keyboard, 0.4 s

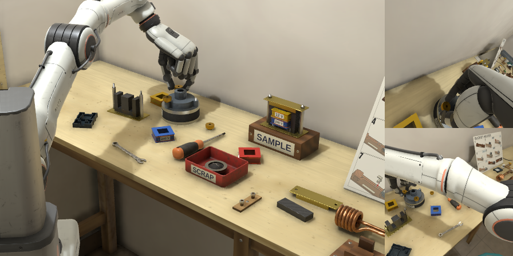R -37 713 1783, -1 100 0, 96 1 -28, 11, tips 21 44 177, 22 89 178, 10 64 89, -14 60 80, -31 59 72. Base. Camera 799, 0 43 90, 100 -1 0

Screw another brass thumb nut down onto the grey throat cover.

> a1 r3 q24 l1 z6 thumb 0 -6 0 index 0 3 0 middle 0 0 3 ring 0 -1 2 little -1 -1 2
